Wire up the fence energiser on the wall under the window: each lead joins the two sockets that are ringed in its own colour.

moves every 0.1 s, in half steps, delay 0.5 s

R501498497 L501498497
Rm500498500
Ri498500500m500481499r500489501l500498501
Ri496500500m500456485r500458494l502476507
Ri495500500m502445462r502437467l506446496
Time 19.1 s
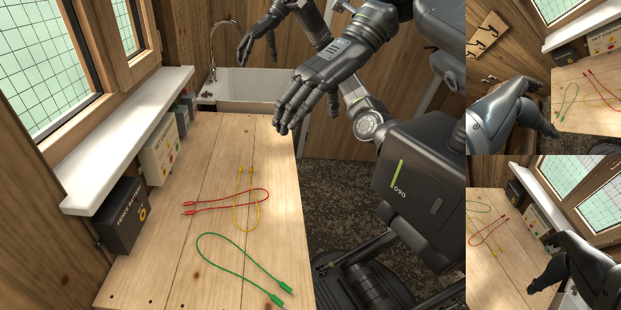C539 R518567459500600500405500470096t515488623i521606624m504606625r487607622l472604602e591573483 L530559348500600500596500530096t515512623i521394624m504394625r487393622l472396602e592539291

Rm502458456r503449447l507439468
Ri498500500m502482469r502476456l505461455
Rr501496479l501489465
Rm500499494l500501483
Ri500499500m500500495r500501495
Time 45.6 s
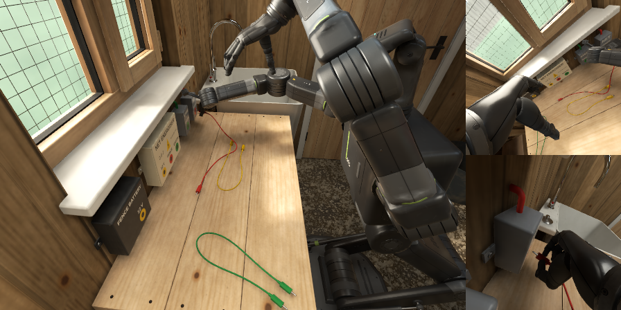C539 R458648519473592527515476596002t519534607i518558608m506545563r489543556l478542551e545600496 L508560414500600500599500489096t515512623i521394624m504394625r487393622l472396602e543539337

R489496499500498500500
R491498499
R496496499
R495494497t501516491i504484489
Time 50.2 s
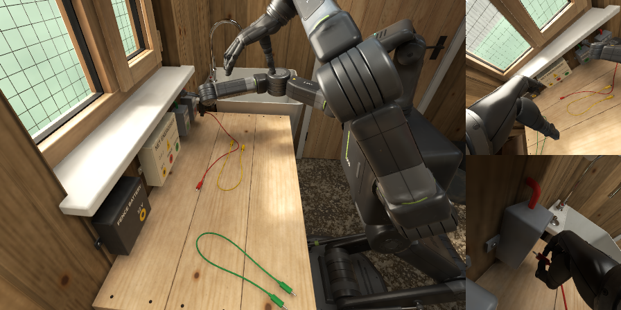C539 R458649520483596520500480598002t519534607i518557608m506545563r490543556l478541551e545600496 L508560414500600500599500489096t515512623i521394624m504394625r487393622l472396602e543539337

R495496497
R497496497
R497496499t500515492i503485490
Rt501518490i504483488
Rt501520488i504481486
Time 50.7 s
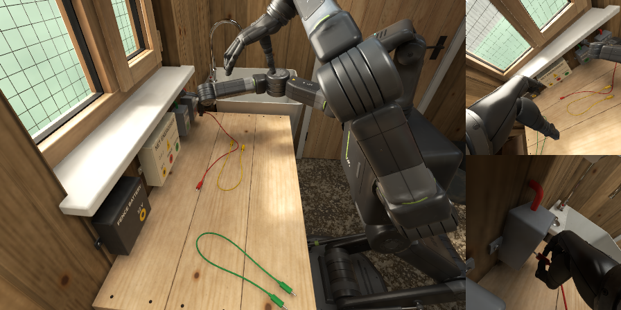C539 R456649520483596520500480598002t519534607i518557608m506545563r490543556l478541551e543600494 L508560414500600500599500489096t515512623i521394624m504394625r487393622l472396602e543539337

Rt502522486i505479483
Rt503525484i506477481
Rt503527482i506475479
R499498498
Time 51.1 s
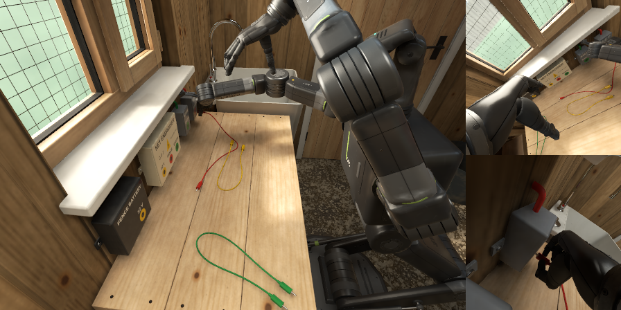C539 R455649520483596520500480598002t518534607i519558608m506545563r490543556l478541551e543600493 L508560414500600500599500489096t515512623i521394624m504394625r487393622l472396602e543539337

R497498497
R495496497
hold
hold
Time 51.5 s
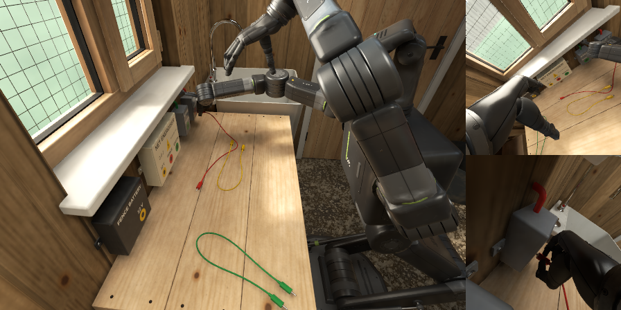C539 R455649520483596520500480598002t518534607i518558608m506545563r490543556l478541551e542600493 L508560414500600500599500489096t515512623i521394624m504394625r487393622l472396602e543539337

R497498497
hold
hold
R495496497
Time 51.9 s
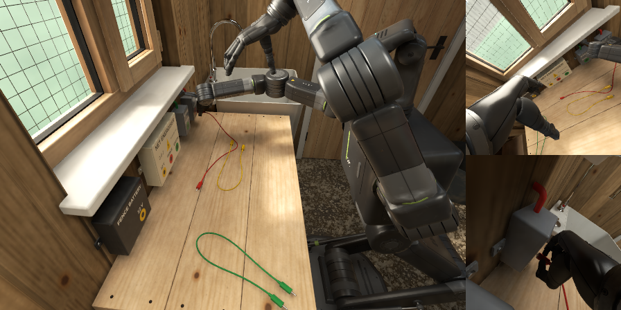C539 R455649520483596520501480598002t518535607i518558608m506545563r490543556l478541551e542601493 L508559414500600500599500489096t515512623i521394624m504394625r487393622l472396602e543539337

R492494496
R490494495
R486492494
R487494494
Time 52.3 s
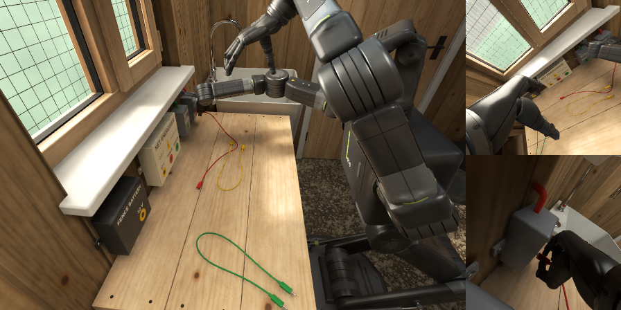C539 R455649520483596520501480598002t518535607i518558608m506545563r490543556l478541551e542601493 L508560414500600500599500489096t515512623i521394624m504394625r487393622l472396602e542539337

R486494494
R486496494
R483496493
R483498493
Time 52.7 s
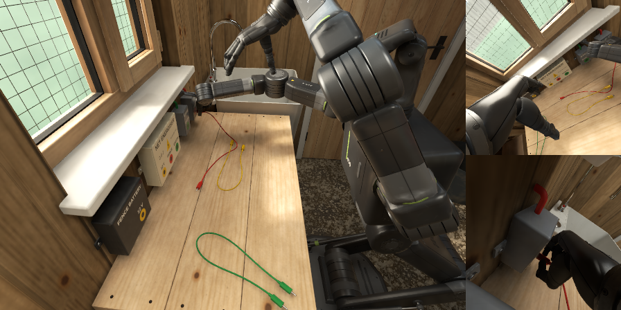C539 R454648520483596520501480598001t518535607i518558608m506545563r490543556l478541551e541601492 L508560414500600500599500489096t515512623i521394624m504394625r487393622l472396602e542539337

R485496492
R485496492t504526481i506475480
hold
hold
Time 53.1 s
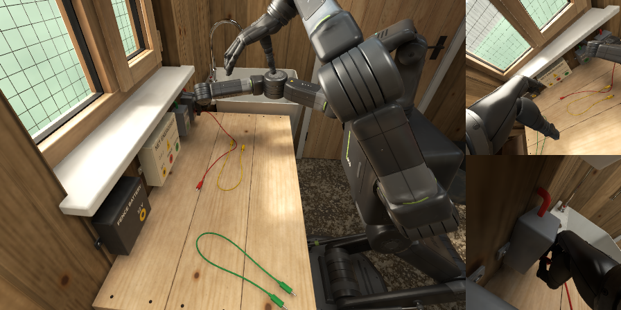C539 R453648520483596520501480598001t517535606i518558608m506545563r490543556l478541551e539601490 L508560414500600500599500489096t515512623i521394624m504394625r487393622l472396602e542539337

hold
R496496495t502514492i503485492e498490501
R506496498t500499500i500499500
R511498496i500501500
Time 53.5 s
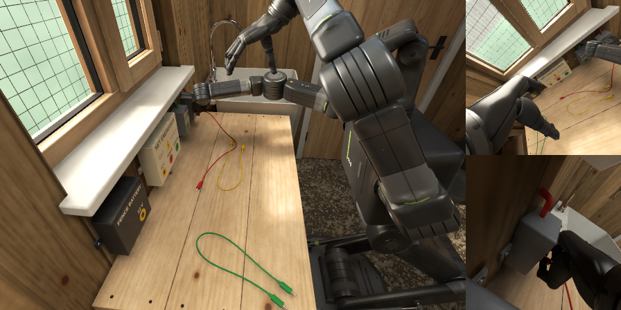C539 R452648520483596520502480598001t516536606i518558608m506545563r490543556l478541551e539601489 L509559414500600500599500489096t515512623i521394624m504394625r487393622l472396602e542539337

R515498495t500498500
R527494493t500498499i500502499
R541488491t500497500i500502499
R549474489t500493500i499507499m500499504r500499504l500500502
R549464482t500495501m500498507l500499503
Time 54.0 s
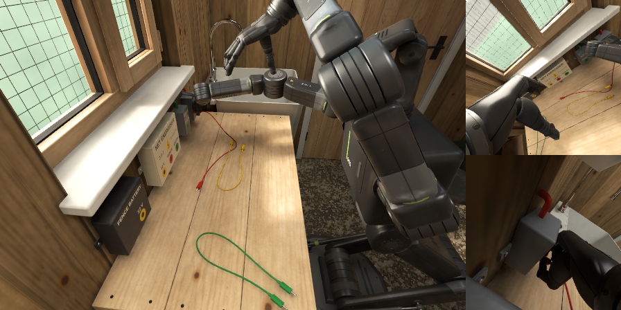C539 R453648520482596520501480598003t517534607i518560609m506545563r490543556l478541551e540600491 L508560414500600500599500489096t515512623i521394624m504394625r487393622l472396602e542539337

R542462466500492500500t500497500i499504500m500499508r500498507l501497504
R532466443499482503500m500500506l501498505
R519476421496470506500t501500500i500499500m500501504r500500503l500500503e528484522
R507484403494464506500m500500503r500500502l500500503
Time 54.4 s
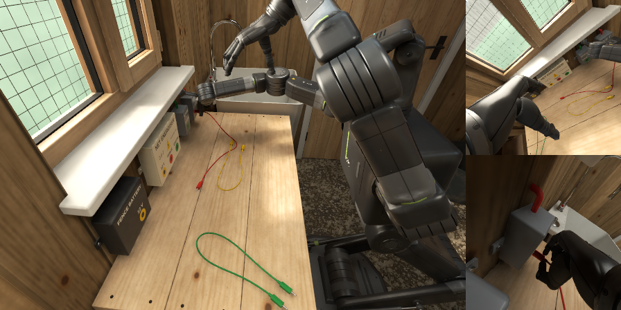C539 R459646518483596520500480598008t517530606i518563608m506544564r490543557l478541551e546598496 L508560414500600500599500489096t515512623i521394624m504394625r487393622l472396602e543539337

R500492389491458505500m500500502r500500502
R496498384491456505500
R495502380489454506500l501500501e503502503
R494506378489454506500r500499501e497502499
